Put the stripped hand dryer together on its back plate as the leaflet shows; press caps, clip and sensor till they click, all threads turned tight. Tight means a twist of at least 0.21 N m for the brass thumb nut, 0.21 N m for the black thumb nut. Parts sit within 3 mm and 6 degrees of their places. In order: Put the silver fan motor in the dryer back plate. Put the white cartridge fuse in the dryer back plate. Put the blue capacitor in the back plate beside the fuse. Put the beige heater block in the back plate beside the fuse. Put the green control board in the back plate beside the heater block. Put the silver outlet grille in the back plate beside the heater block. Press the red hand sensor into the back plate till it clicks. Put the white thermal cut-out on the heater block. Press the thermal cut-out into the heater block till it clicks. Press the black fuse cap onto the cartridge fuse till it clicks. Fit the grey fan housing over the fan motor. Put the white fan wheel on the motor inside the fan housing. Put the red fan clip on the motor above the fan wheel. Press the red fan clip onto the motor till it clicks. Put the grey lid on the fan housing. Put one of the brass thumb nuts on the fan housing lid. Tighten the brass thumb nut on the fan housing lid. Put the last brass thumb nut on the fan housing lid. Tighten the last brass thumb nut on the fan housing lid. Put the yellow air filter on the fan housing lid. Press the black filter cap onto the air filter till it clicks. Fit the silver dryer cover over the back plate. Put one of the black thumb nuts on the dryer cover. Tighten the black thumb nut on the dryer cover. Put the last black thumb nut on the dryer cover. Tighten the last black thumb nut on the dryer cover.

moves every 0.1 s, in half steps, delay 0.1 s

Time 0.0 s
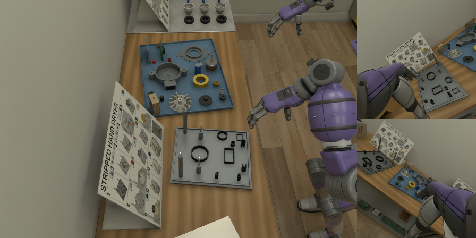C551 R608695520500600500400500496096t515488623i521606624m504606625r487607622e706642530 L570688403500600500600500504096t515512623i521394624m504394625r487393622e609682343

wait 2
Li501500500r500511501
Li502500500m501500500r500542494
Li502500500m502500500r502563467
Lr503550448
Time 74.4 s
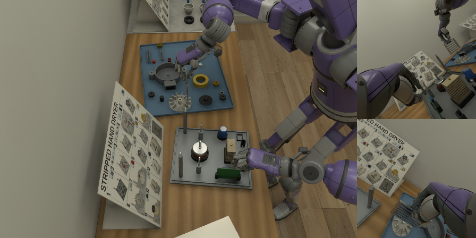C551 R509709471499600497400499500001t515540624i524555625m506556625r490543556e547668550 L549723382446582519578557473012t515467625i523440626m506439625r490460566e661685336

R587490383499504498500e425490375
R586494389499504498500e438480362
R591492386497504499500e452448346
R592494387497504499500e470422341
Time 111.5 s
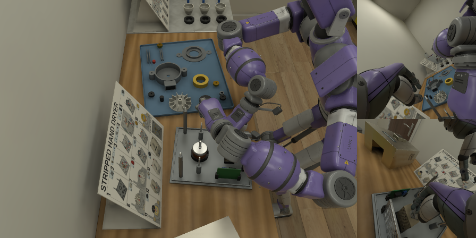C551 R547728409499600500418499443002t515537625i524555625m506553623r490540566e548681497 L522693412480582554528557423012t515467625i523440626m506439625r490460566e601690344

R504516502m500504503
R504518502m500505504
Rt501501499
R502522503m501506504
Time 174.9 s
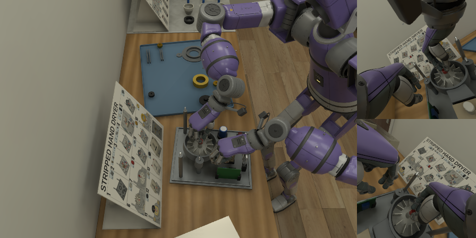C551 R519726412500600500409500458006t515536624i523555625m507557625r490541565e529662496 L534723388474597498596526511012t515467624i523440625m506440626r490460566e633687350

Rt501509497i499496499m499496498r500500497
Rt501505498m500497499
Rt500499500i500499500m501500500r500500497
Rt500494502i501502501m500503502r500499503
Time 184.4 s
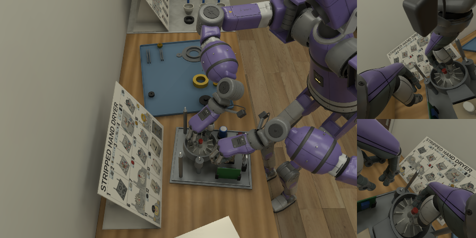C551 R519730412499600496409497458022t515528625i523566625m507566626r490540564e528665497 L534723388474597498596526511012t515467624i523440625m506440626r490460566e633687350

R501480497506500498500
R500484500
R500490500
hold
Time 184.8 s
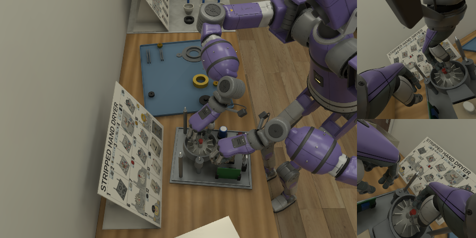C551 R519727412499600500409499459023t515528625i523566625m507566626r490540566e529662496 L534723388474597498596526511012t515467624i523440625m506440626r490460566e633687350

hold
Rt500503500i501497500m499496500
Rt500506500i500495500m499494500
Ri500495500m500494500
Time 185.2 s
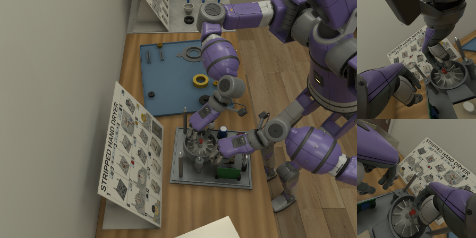C551 R519726412499600500409499459019t515530625i524564626m506564626r490540566e529661496 L534723388474597498596526511012t515467624i523440625m506440626r490460566e633687350

Rt500505500i500494500m500494500
Rt500505500i500494500m500495500
Rt500505498i500497499m500497498
Rt501515495i499493497m500493496r500500498
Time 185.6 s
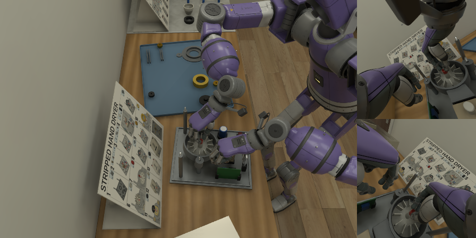C551 R519726412499600500409499459005t515536625i524557626m506556626r490540566e529661496 L534723388474597498596526511012t515467624i523440625m506440626r490460566e633687350

Rt500501500i500499500m500499500r500500501
Rm500501502r500500501
hold
hold
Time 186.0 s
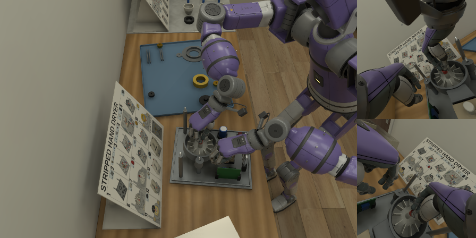C551 R519726412499600500409499459001t515539624i524555625m506555625r490540566e529662496 L534723388474597498596526511012t515467624i523440625m506440626r490460566e633687350

R500504500
R500506500
R500510500
R500512500m500501500
R503514501
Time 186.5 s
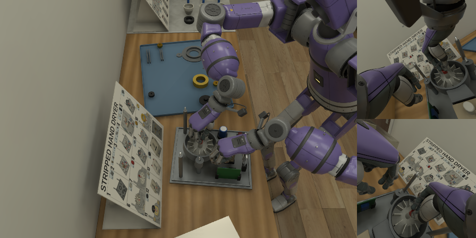C551 R519727412499600500409499459001t515539624i524555625m506554625r490540566e529662496 L534723388474597498596526511012t515467624i523440625m506440626r490460566e633687350

R504516502m500503501
R504520502m500503502
R504522502
R504524502t500499500m501504503
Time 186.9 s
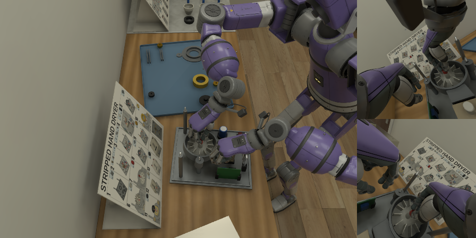C551 R519727412499600499409498459001t515539624i524555625m506554623r490540566e529663496 L534722388474597498596526511012t515467624i523440625m506440626r490460566e633687350

R504528502m501504504
R504530502
R506534501t500502500i500499500m500504503
Rt501507498i499497499m500502502r500500498
Rt501509497i499496498m500501501r500500497
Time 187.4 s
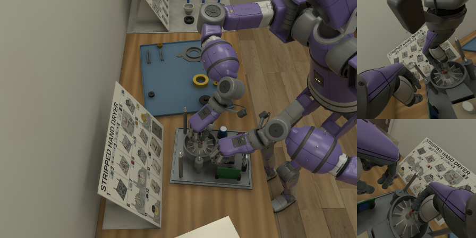C551 R519728412498600499409498459001t515538624i524555625m506553622r490540566e529663496 L534722388474597498596526511012t515467624i523440625m506440626r490460566e633687350

Rt501506498i499497499m500501502r500500497
Rr500500497
R502530503t502506498
R502518503t502507498m500501502r500501498
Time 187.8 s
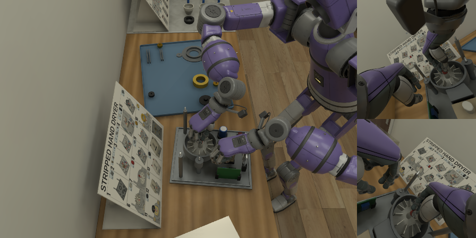C551 R519728412498600499409498459000t514540623i523554625m506553621r490540563e529663496 L534722388474597498596526511012t515467624i523440625m506440626r490460566e633687350

R499506503t502508498i500496498r500501498
R499498503t502508498i499495498m500500502
R499492503t502507498m500500501r500501498e501486502
R498492501t501502499i500500499m500503501r500500501e500490500
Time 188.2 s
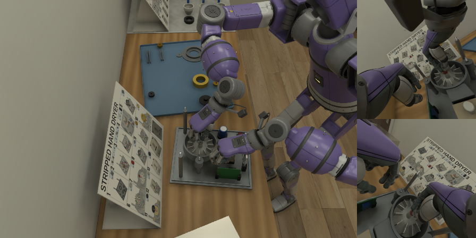C551 R519727412499600500409499459000t514543623i523553624m506553622r490541560e529663496 L534723388474597498596526511012t515467624i523440625m506440626r490460566e633687350

Rt501492501i500507500m500508502r500499504e500494500
Rt500485502i501512501m500511502r500499506
Rt500486502r500499505
hold
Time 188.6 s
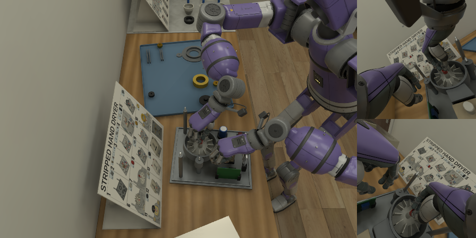C551 R519726412499600500409499459008t515537623i523560625m506561625r490541563e529661496 L533722388474597498596526511012t515467624i523440625m506440626r490460566e633687350

hold
hold
Rt500499500
R500506500
R500512500
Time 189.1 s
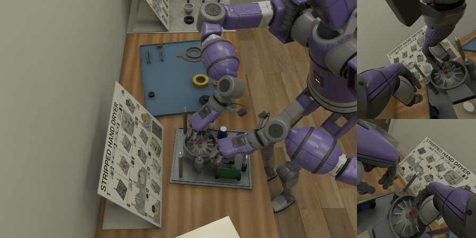C551 R519726412499600500409499459021t515529624i524565625m506565625r490540566e529661496 L534722388474597498596526511012t515467624i523440625m506440626r490460566e633687350

R500518500
R500518500
hold
hold
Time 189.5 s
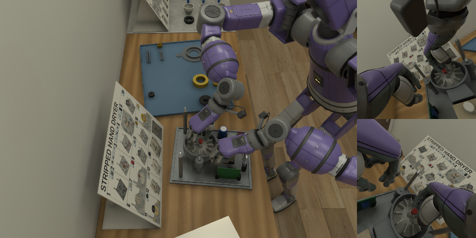C551 R519729412499600500409500459022t515528624i524565625m506565625r490540566e529663495 L534723388474597498596526511012t515467624i523440625m506440626r490460566e633687350

hold
Rt500505500i500495500m500495500
hold
Rt500505500i500495500m500495500
Rt500504500i500495500m500495500
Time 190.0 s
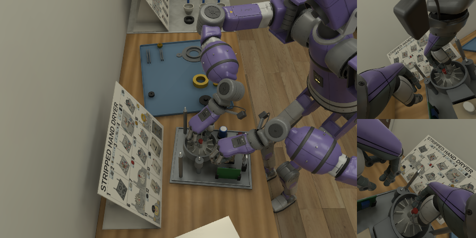C551 R519730412499600500409499459015t515532624i524561625m506561625r490540566e529664495 L534723388474597498596526511012t515467624i523440625m506440626r490460566e633687350

Rt500501500i500499500m500499500
Rt501513496i498494498m500494497r500500498
Rt503525490i497489495m500489494r500500497
Rt503526489i497487495m500488494r500500497
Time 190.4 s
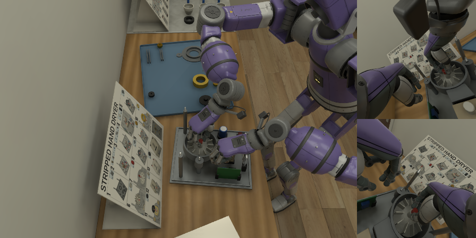C551 R519730412499600500409499459009t515534624i524559625m506559625r490540566e529663495 L534723388474597498596526511012t515467624i523440625m506440626r490460566e633687350

R500500500t502521491i498490496m500491495r500500497
Rt501514494i499493497m499493496r500500497
Rt501514495m499493497r500500497
Rt501513495r500500497
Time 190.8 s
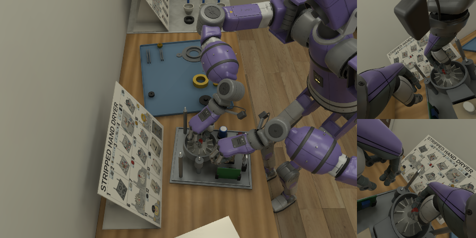C551 R519730412499600500409499459007t515536623i524558625m506558624r490540561e529664495 L534723388474597498596526511012t515467624i523440625m506440626r490460566e633687350

Rt502516494i499492497r500501497
R500498500
R500494500t502517494i498492497m500492496r500501498
R500492500i498491497m500491496r500501498
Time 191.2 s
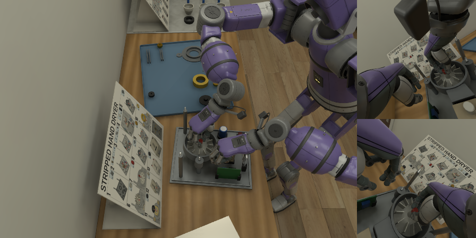C551 R519730412499600500409499459007t515536623i524558625m506558625r490541558e529664495 L534723388474597498596526511012t515467624i523440625m506440626r490460566e633687350

Rt502519493i498490497
Rt502521491i498489496m500490495r500501499
Rt502523491i497488496m499489495r500501500
Rt502522491
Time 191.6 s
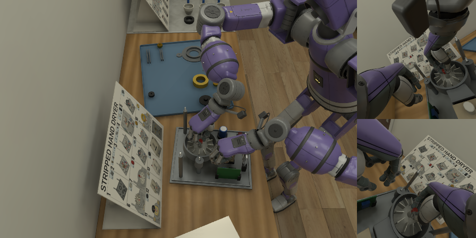C551 R519729412499600500409500459007t516537623i525558625m506558625r490542556e529663496 L533723388474597498596526511012t515467624i523440625m506440626r490460566e633687350

Rt502520492i497489496r500501500
R500500500t501518493m500491496
R500504500t501516494i498490496m501492496
Rt500509497i499494498m501495498
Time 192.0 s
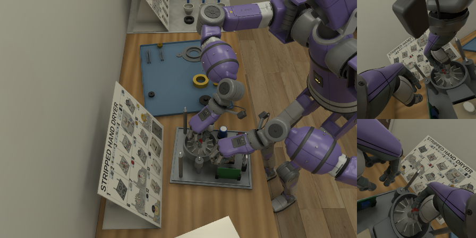C551 R519729412499600500409499459006t515537624i524558625m505558625r490543556e529663496 L533723388474597498596526511012t515467624i523440625m506440626r490460566e633687350

hold
Ri499495498m500496498
hold
Rt500509497
Rt500504499i499498499m500498499
R500502500t500499500i500500501m500499500
Rt500499500i500501500m500501500
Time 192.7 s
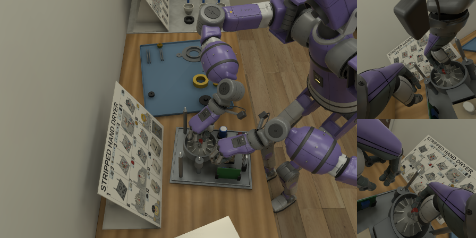C551 R519730412499600500409499459010t515534624i524559626m506559625r490543556e529664496 L534723388474597498596526511012t515467624i523440625m506440626r490460566e633687350

Rt500498500i500501500m500502500
Rt500498500i500502500m500503500
Rt500496500i500504500m500504500
Rt500494500i500508500m500507500r500498504
Rr500497506
Rr500497507
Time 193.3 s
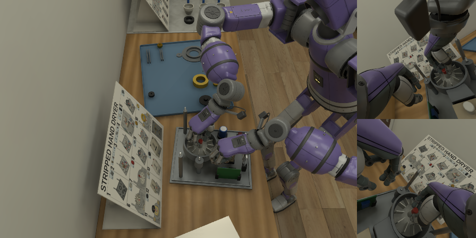C551 R519730412499600500409499459019t515530624i524564626m506564625r490543557e529664495 L534723388474597498596526511012t515467624i523440625m506440626r490460566e633687350

R500498500t500498500i499501500r500499506
R500480500
R500452500t500498500m500501500r500500502
R499422513i500501500r500500501e501450521
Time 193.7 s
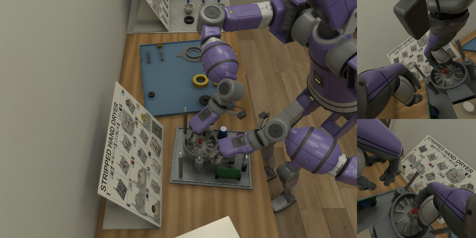C551 R519729412500600500409500459026t515527624i524568626m506568625r490540565e529663496 L533723388474597498596526511012t515467624i523440625m506440626r490460566e633687350

R494402532500502500500t500498500m500501500
R489416564t500497500i500503500m500503500
R483446596502504499500t500498500i500501500m500501500
R480472614502506499500t500495500i500505500m500505500e504484611
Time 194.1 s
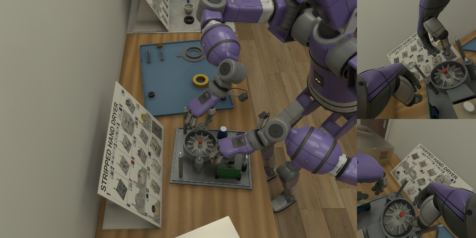C551 R518712419499600499409499459030t515524624i523569626m506569625r490540566e529654504 L534723387474597498596526511012t515467624i523440625m506440626r490460566e633687350

R480482617500506500500t500499500i500501500m500501500e512490616
R480488617502506499500t500494500i500506500m500506500e518502619
R480486617502506499500t500499500i500501500m500501500e527506618
R482492621502506499500t500494500i500506500m500506500e537510618
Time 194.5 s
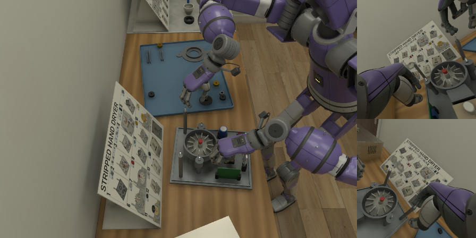C551 R514707442499600499407499463037t515521624i523573626m506573625r490540566e530652527 L533722388474597498596526511012t515467624i523440625m506440626r490460566e633687350

R483492619500506500500t500499500i500501500m500501500e547516615
R487498617502506499500t500494500i500506500m500506500e554518608
R490502615502506499500t500499500i500501500m500501500
R492506619502506499500t500494500i500506500m500506500
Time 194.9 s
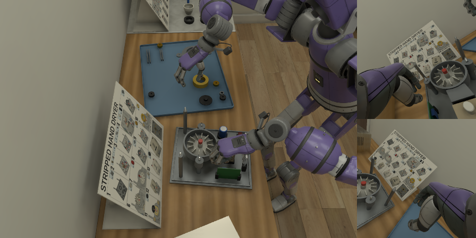C551 R511706464499600499406499466045t515517624i524577626m506577625r490540566e540655551 L534723388474597498596526511012t515467624i523440625m506440626r490460566e633687350

R495512619t500499500i500501500m500501500
R498516620500506500500t500494500i500506500m500505500
R502522619500506500500t501499500i500501500m500501500
R506526617502506499500t501494500i500506500m500506500
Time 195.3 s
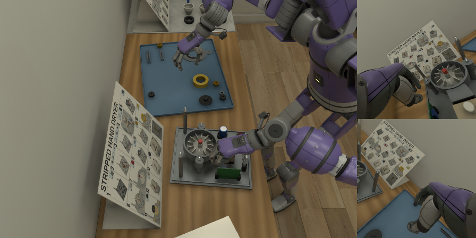C551 R509708491499600500405499470054t514513624i524582626m506582625r490540566e556663571 L533723388474597498596526511012t515467624i523440625m506440626r490460566e633687350

R509532620502506499500t500499500i500500499m500501500
R512534616500506500500t500494500i500505500m500505500e610540546
R516540618500506500500t500498500i500501500m499500500e612546535
R516544618500506500500t500494500i500506500m500506500
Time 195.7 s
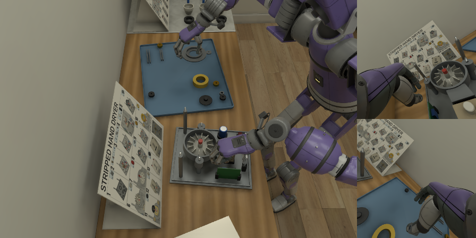C551 R511714515500600500403500474062t515508624i524585625m507586625r490540566e578671584 L534723388474597498596526511012t515467624i523440625m506440626r490460566e633687350

R518546619502506499500t500497500i500501500m500501500
R519548620502506499500t500495500i500506500m500506500
R519544616500506500500i500502500m500501500e589520503
R518548614500506500500t500495500i500506500m500506500e577516498
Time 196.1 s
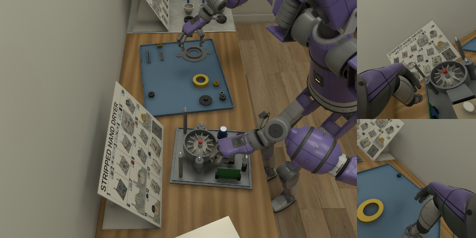C551 R515723539500600500402500478072t515503624i524590626m506590625r490540566e600677588 L534723388474597498596526511012t515467624i523440625m506440626r490460566e633687350

R516552608t500491500i500509500m500510500e562510496
R513556577502504499500t500492500i500508500e538506497
R507560538i500504500e515510498
R501544509i500501500
